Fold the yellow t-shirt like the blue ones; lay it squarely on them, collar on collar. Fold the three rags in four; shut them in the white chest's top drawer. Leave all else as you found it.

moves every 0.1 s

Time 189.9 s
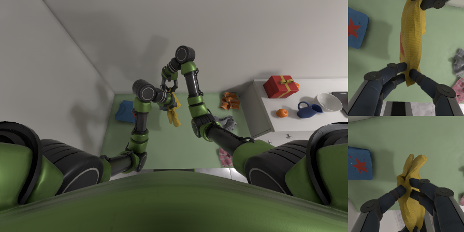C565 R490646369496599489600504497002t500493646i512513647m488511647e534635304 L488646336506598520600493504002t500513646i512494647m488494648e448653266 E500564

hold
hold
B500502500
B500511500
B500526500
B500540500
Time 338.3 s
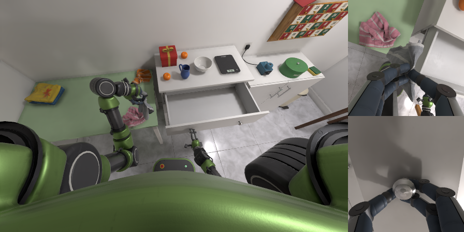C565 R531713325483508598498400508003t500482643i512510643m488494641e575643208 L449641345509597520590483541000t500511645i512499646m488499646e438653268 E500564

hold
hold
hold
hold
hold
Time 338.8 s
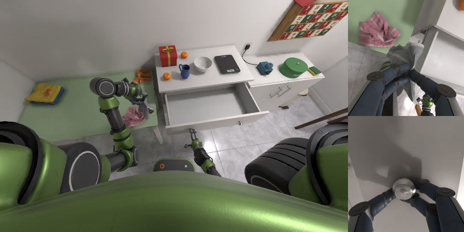C565 R531713325483508598498400508003t500482643i512510643m488494641e575643208 L449641345509597520590483541000t500511645i512499646m488498646e438653269 E500564

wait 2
R500499499500500500500
hold
Rm500490493
hold
R500500499500500500500
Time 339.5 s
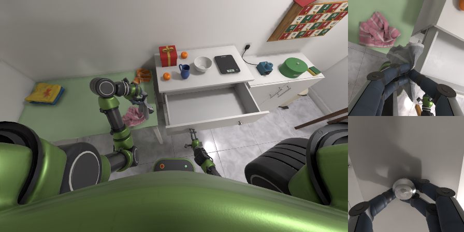C564 R531713325483508598498400507003t500482643i512510643m488494641e574643209 L449641345509597520590483541000t500511645i512499646m488498646e438653269 E500564

hold
hold
R500499499
Rt500524487i500481492m500491494
Rt500512495i500490497m500495498
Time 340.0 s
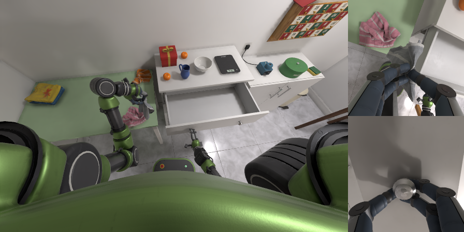C564 R531713325482507598498400507003t500483643i512510643m488494641e574643209 L449641345509597520590483541000t500511645i512499646m488499646e438653269 E500564

Rt500499500i500500501m500500501
Rt500498500i500501500m500501500
Rt500498500i500503500m500503499
Rt500498500i500504501m500504500
Rt500491501i500512502m500518502
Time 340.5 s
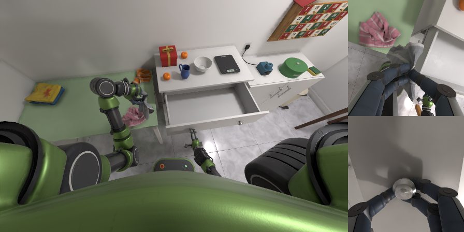C564 R531714325483508598498400507008t500479643i512512643m488497641e574643209 L449641345509597520590483541000t500511645i512499646m488498646e438653269 E500564

Rt500478502i500525504m500540504
Rt500481502i500530503m500543502
Rt500490501i500530503m500529502
Rt500501500i500524501m500519501
Rt500504500i500518501m500511501
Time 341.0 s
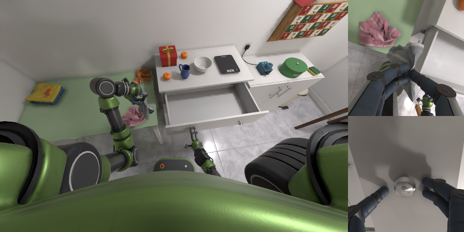C564 R532714325483508598498400507059t500460645i512536645m488536645e574643209 L449641345509597521590483541000t500511645i512499646m488498646e438653269 E500564

Rm500507501
Ri500508501m500504501
Ri500504501m500501501
Ri500501501m500499501
Ri500498501m500497501
Ri500497501m500496501
Ri500495501m500495501
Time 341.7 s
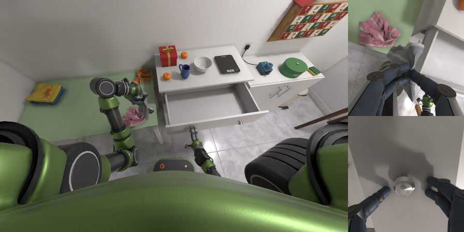C564 R532713325483507598498400507062t500464645i512544647m488541647e574643209 L449641345509597521590483541000t500511645i512499646m488499646e438653269 E500564

Ri500494501m500494501
Ri500492500m500494500
Ri500492500m500494500
Ri500492500m500494500
Ri500494500
Ri500495500m500494500
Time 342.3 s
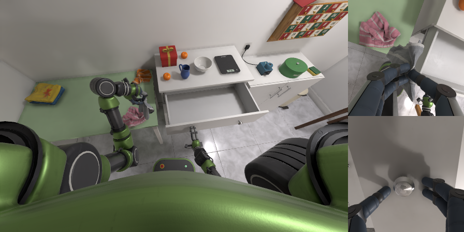C564 R532713325483507598498400507055t500464645i512535647m488536647e574643209 L449641345509597520590483541000t500511645i512499646m488499646e438653269 E500564

hold
Ri500500499
Ri500501499
Ri500502500
Ri500502500
hold
R498500498499500500500m500498500 L503500501
R498500493498501500500 L509500504
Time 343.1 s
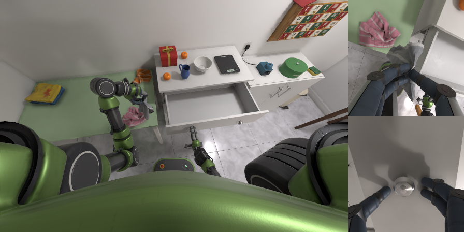C564 R532713325483507598498400507054t500464645i512535647m488534647e574643209 L449641345509597521590483541000t500511645i512499646m488498646e438653269 E500564

R500499488497501500500m500500499 L517500507
R502499484m500502500 L525500508500501500500
R503499483 L533500509499503500500
R502498484m500502500 L540500511499506499500
R502498486 L543501513498508499500
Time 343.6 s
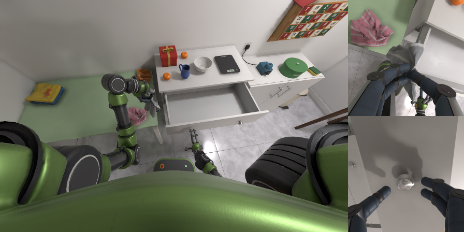C564 R532713319484510598498401510054t500464645i512535647m488534647e582641209 L461641349510598519591484538000t500511645i512499646m488499646e441652273 E500564

R502499488 L544502514498509499500
R501499491 L544503513498509499500
R501499493 L544503513498509498500
R501499495 L544503512498508498500
R501499496 L544504512498507499500
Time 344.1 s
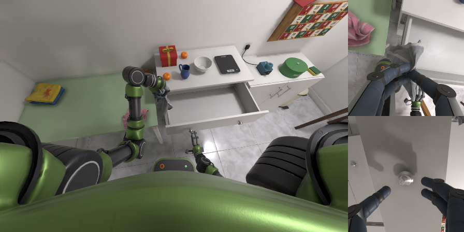C564 R532713315484510598498400510054t500464645i512535647m488535646e588639210 L481643355513598514595483526000t500511645i512499646m488499646e447650281 E500564

L544505512498506499500
L545507512498504500500
L545509513498503500500
L546511513498502500500
L545514512498502500500
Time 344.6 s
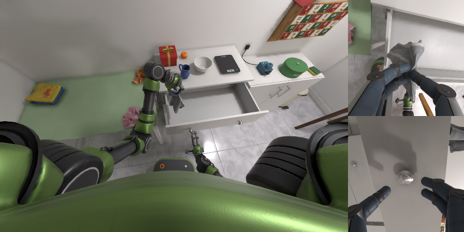C564 R533713315484510598498400510054t500464645i512535647m488535646e588639210 L502647362514599509597485520000t500511645i512499646m488499646e455646288 E500564

L544516512498502500500
L541518511498502500500
L537519510498502500500
L533521508
L529524506499501501500
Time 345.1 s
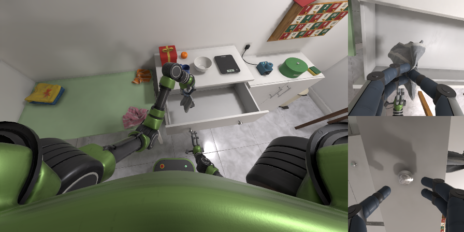C564 R533713314484510598498400510054t500464645i512535647m488535646e588639210 L520655367513599505597486518000t500511645i512499646m488499646e462642292 E500564

L526528505499501501500
L524532504499501502500
L522537504
L521541504500501501500
L517542503500501501500
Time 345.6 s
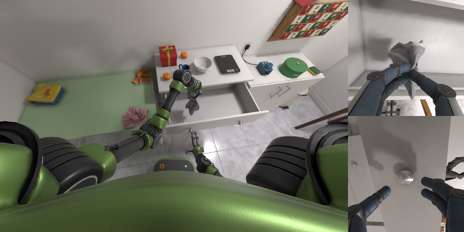C564 R533713314484510598498400510054t500464645i512535647m488535646e588639210 L530669369510599503598489517000t500511645i512499646m488499646e467641293 E500564

L513541502500501501500
L509534501
L506527500500500501500
L503516499
L501508499500500500500
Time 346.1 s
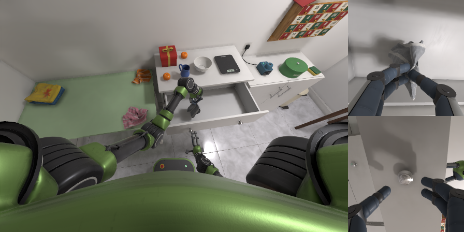C565 R533713314484510598498400510054t500464645i512535647m488535646e588639210 L536685370508600502598491516000t500511644i512499646m488499646e469640293 E500564

hold
hold
hold
hold
hold
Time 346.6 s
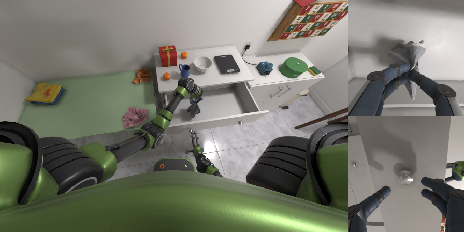C564 R533712315484510598498400510054t500464645i512535647m488535646e588639210 L536686370509600502598491516000t500511644i512499646m488499646e469640293 E500564

R498500499
hold
hold
hold
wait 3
R499502499 L499498499
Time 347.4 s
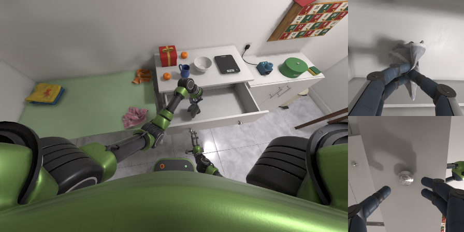C564 R532713315484510598498400510054t500464645i512535647m488535646e588639210 L536686370509600502598491516000t500511644i512499646m488499646e469640293 E500564

R499505499e502506502 Le501505501
R498510499e502512502 L499498499e501510502
R499515499e502517501 Le501515503
R499518499e501519500 Le502517503
R500520499e500521499 Le502519504
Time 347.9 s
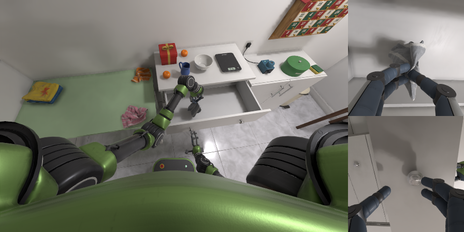C564 R532713314484510598498400510054t500464645i512535647m488535646e589638211 L536680370509600502598491516000t500511644i512499646m488499646e469639294 E500564

R499522499e500523499 Le503520504
R499523499e500524500 Le503520505
R499522499e501523500 Le503519505
R499520499e500522500 Le503518505
R499518499e500519500 L499500499e503516505
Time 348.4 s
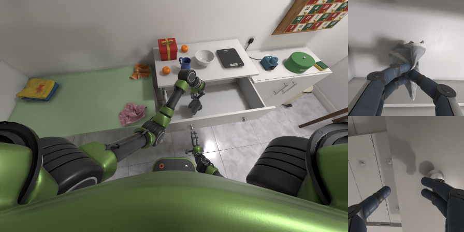C565 R532713314484510598498400510054t500464645i512535647m488535646e589638211 L536670370509600502598491516000t500511644i512499646m488499646e470637295 E500564

R499515499e500516500 Le502512504
R499511499e500511500
hold
hold
hold
hold
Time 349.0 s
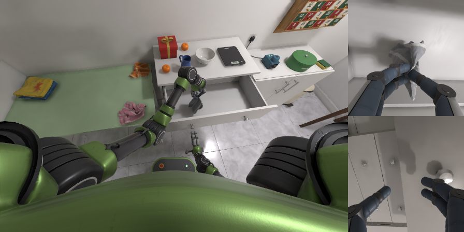C564 R532713314484510598498400510054t500464645i512535647m488535646e589639211 L536666370509600502598491516000t500511644i512499646m488499646e470637296 E500564

L492502498
L483504496499500500500
L470506494
L456507492
L434507489
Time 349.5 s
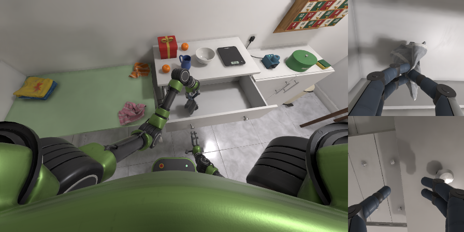C565 R532713314484510598498400510054t500464645i512535647m488535646e589639211 L527668369509600501598491516000t500511644i512499646m488499646e465641293 E500564

L426509487500500501500
L477523495499500503500
L544540506499500506500
L585553513499501509500
L589556513499500509500
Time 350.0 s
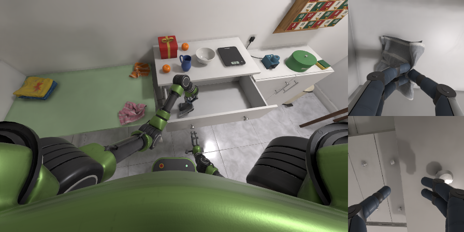C564 R532713315484510598498400510054t500464645i512535647m488535646e590639211 L526681369503600500599497516000t500511644i512499646m488499646e466641293 E500564

L575550510499500509500
L561539508500500508500
L546526505500500508500
L534517504500500508500
L521509501500500506500
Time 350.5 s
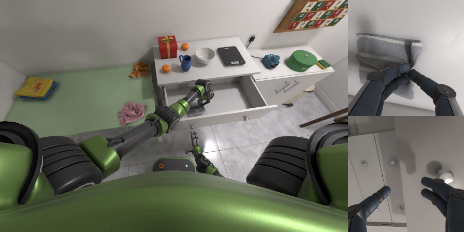C564 R532713314484510598498400510054t500464645i512535647m488535646e589639211 L553698373487599497598513516000t500511644i512499646m488499646e488620306 E500564

L510503500
hold
hold
hold
hold
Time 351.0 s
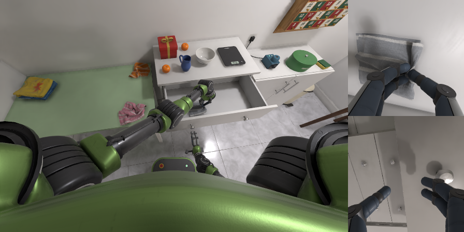C565 R532713314484510598498400510054t500464645i512535647m488535646e589639211 L554699373486599497598514516000t500511644i512499646m488499646e492614309 E500564

hold
hold
L500502499
L501505499
hold
hold
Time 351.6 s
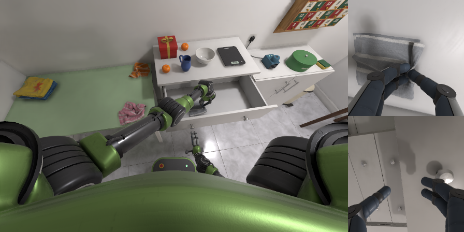C565 R532713314484510598498400510054t500464645i512535647m488535646e589639211 L555701373486599497598514516000t500511644i512499646m488499646e493610311 E500564

hold
hold
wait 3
L498499498
hold
hold
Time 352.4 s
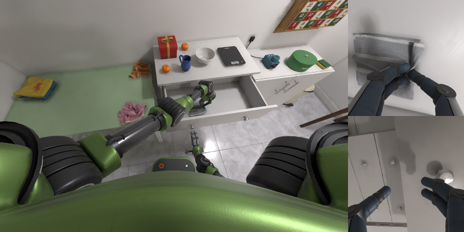C565 R532713314484510598498400510054t500464645i512535647m488535646e589639211 L554701373486599497598514516000t500511644i512499646m488499646e493611310 E500564

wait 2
Lt500485493i500510494m500510495
Lt500495497i500498498m500498498
Lt500507500i500485500m500484500
Lt500512501i500480501m500480501
Lt500514502i500480501m500481501
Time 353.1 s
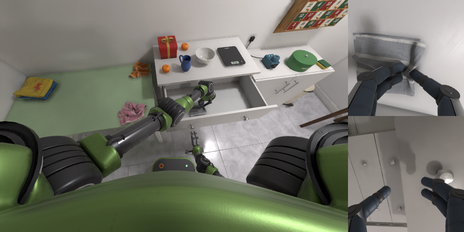C565 R532713314484510598498400510054t500464645i512535647m488535646e589639211 L554701373486599497598514516017t500518645i512484646m488484646e493611310 E500564

Lt500508501i500489501m500490501
Li500496500
hold
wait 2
L500494499
L501488499t500498500i500502500m500502500
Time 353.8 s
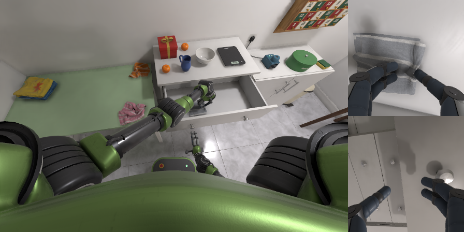C565 R532713314484510598498400510054t500464645i512535647m488535646e589639211 L555700373486599497598514516029t500524645i512478646m488478646e493611310 E500564

L501481499t500494499i500505499m500505499
L501475499t500500501i500501500m500501500
L498470499501500498500t500501500i500499500m500499500
L495466498501499496500
L489465496501499495500
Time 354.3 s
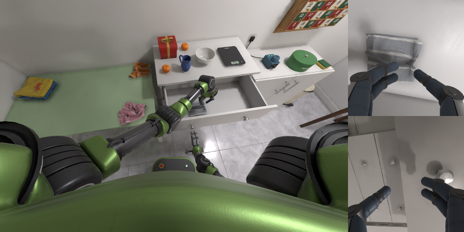C565 R532713314484510598498400510054t500464645i512535647m488535646e589639211 L554688373489599498598511517027t500522645i512479646m488479646e489620305 E500564

L485464495501499495500t500501500
L481465494501499495500
L480466494501499495500
L478467494500498495500
L477468494500498495500
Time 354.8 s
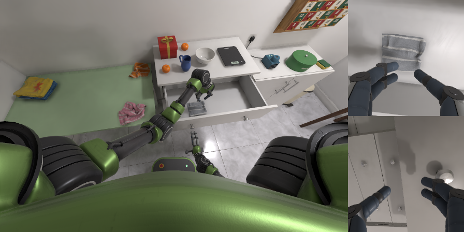C564 R532713314484510598498400510054t500464645i512535647m488535646e589639211 L546673371497600500598503519028t500523645i512478646m488478646e480630300 E500564

L477470494500498495500
L477471494
L476472494500498498500
L475473493500498498500
L472475493500498498500
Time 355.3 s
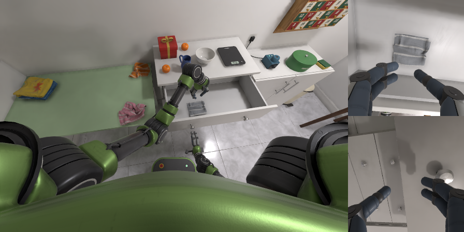C564 R532713314484510598498400510054t500464645i512535647m488535646e589639211 L537661369502600500598498521028t500523645i512478646m488478646e474635297 E500564

L471476493500498498500
L472478493500498498500
L474481494
L479485495500499499500
L485490496
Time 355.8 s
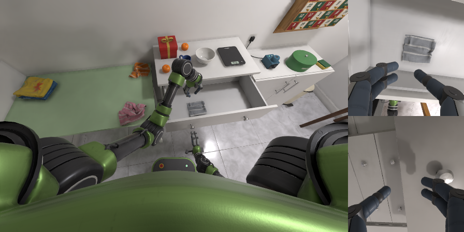C564 R532713314484510598498400510054t500464645i512535647m488535646e589639211 L525652366505600501597495524028t500523645i512478646m488478646e468639296 E500564

L491495497500499500500
hold
hold
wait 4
L500499500
hold
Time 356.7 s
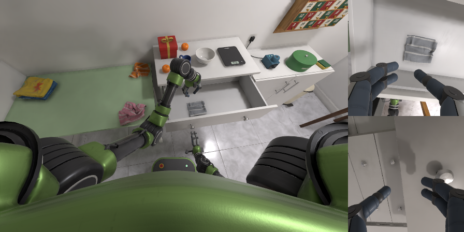C564 R532713314484510598498400510054t500464645i512535647m488535646e589639211 L524651366505600501597495525028t500523645i512478646m488478646e467639296 E500564

hold
hold
hold
R500495499e500496500 L499495499e500496500
R500487499e500488500 L499487499e500488500
R499478499e500479499 L499477499e500480500
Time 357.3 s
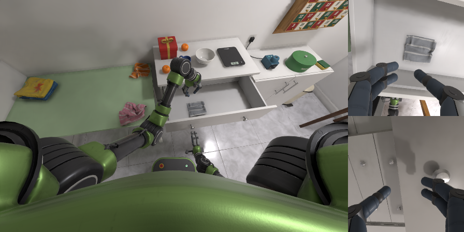C565 R532712314484510598498400510054t500464645i512535647m488535646e589640211 L524651366505600501597495525028t500523645i512478646m488478646e468640296 E500564

R499471499e501474499 L499470498e500475501
R499469499e501473499 L498469498e500473501
R499470499e501473499 L499470499e500473501
R499472499e500474499 L499472499e500474501
R499475499e499475500 L499475499e500475500
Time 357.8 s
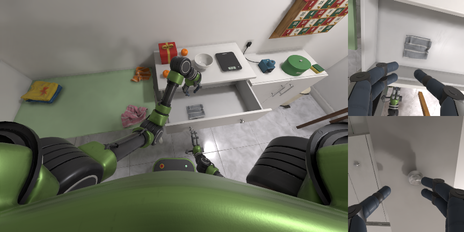C564 R532711314484510598498400510054t500464645i512535647m488535646e590639210 L524649366505600501597495525028t500523645i512478646m488478646e468639296 E500564

R499479499e498477502 L499480499e499476498
R499487499e497483502 L499487499e498483497
hold
hold
hold
hold
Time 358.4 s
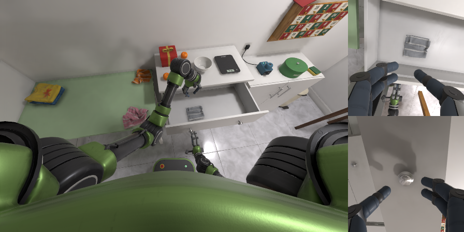C564 R532713314484510598498400510054t500464645i512535647m488535646e589639211 L524651366505600501597495525028t500523645i512478646m488478646e467639296 E500564

R499498499499502502500t500501500i500498500m500499500 L497499499t500499500i500501500m500501500
R499497499499504504500t500510500i500490500m500490500 L494499499500498500500t500497500i500502500m500502500
R499496498497507507500t500512500i500488500m500488500 L490500498500497500500t500501500i500499500m500499500
R498495498496510509500t500512500i500488500m500488500 L487500498500496500500t500495499i500504499m500504499
R498493498495512511500t500504499i500496499m500497499 L485501497500495500500t500501500i500500501m500499500
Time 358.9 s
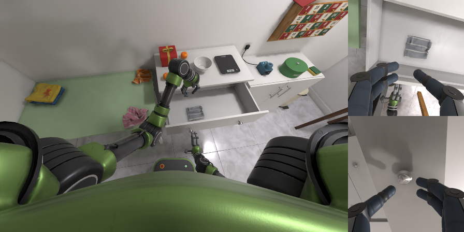C564 R532712314490512599506401513033t500474645i512525647m488524646e592639214 L521651366505600501596495528026t500522645i512479646m488479646e466640295 E500564

R498492499495514513500t500514495i500488497m500489497 L483501497500494500500
R498490498494514514500t500504499i500497499m500497499 L482501497501494501500i500498501m500499501
R498490498494515514500t500513496i500490497m500489497 L481501497501494501500i500499500
R498489498494514515500t500498502i500500501m500501501 L481501496500494501500
R498488498494513516500t500495503i500504502m500503502 L481501496500493500500
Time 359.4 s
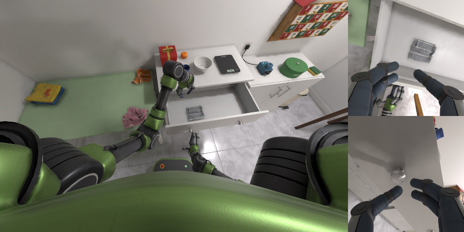C564 R532708314509521597531406518013t500486642i512515644m488515644e596639220 L514652365504600502593496536026t500522645i512479647m488479647e462643291 E500564

R499487498494512516500 L481501496500493500500
R500486498494511517500i500504501 L481501496500493501500
R500485499494510517500 L481501496500494501500
R500484499494510518500t500499500m500501500 L481501496500494501500
R499483499494509518500 L481502495500493500500
